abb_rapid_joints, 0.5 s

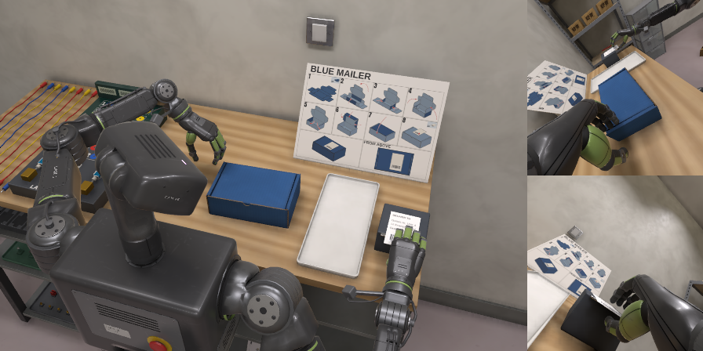R joints -35 35 29 121 42 1 2, 423 -430 926, 86 -3 -51, 51 -2 86, 26, tips 15 29 123, 21 68 124, 4 71 125, -13 70 122, -27 72 109. L joints 89 37 -84 69 121 -75 -54, 544 139 971, -8 -3 -100, -9 100 -2, 43, tips 15 -18 124, 21 -76 125, 4 -76 125, -13 -76 121, -28 -78 109. Torso joints 380. Base. Camera -419 -379 1868, 70 25 -67, 31 -95 -3
T_ROB_R: MoveAbsJ [-35.2,35.5,28.6,120.7,41.5,0.7,2.4], vmax, fine, tool0;
T_ROB_R: g_MoveTo 25.6;
T_ROB_R: Set_thumb [15.4,28.8,123.1];
T_ROB_R: Set_index [21.1,67.9,124.3];
T_ROB_R: Set_middle [4.3,70.9,124.8];
T_ROB_R: Set_ring [-12.7,70.3,121.8];
T_ROB_R: Set_little [-27.1,72.3,109.1];
T_ROB_L: MoveAbsJ [89.5,36.5,-84.3,69.3,120.9,-74.8,-53.5], vmax, fine, tool0;
T_ROB_L: g_MoveTo 43.3;
T_ROB_L: Set_thumb [14.8,-17.8,124.4];
T_ROB_L: Set_index [21.3,-76.2,125.1];
T_ROB_L: Set_middle [3.8,-76.0,125.4];
T_ROB_L: Set_ring [-12.7,-76.4,121.4];
T_ROB_L: Set_little [-27.8,-78.1,109.1];
Set_torso [380.2];
Set_base [0.0,0.0,0.0];

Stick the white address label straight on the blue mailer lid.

T_ROB_R: MoveAbsJ [-34.8,35.4,28.4,120.6,41.5,0.5,2.3], vmax, fine, tool0;
T_ROB_R: g_MoveTo 24.3;
T_ROB_R: Set_thumb [14.7,30.6,124.2];
T_ROB_R: Set_index [21.1,64.3,125.1];
T_ROB_R: Set_middle [4.4,66.0,125.5];
T_ROB_R: Set_ring [-12.7,64.3,121.8];
T_ROB_R: Set_little [-27.1,67.2,109.0];
T_ROB_L: g_MoveTo 43.1;
T_ROB_L: Set_thumb [14.9,-17.8,124.5];
T_ROB_L: Set_index [21.3,-76.3,125.1];
T_ROB_L: Set_middle [3.9,-75.8,125.4];
T_ROB_L: Set_ring [-12.6,-76.5,121.4];
T_ROB_L: Set_little [-27.9,-78.3,109.1];
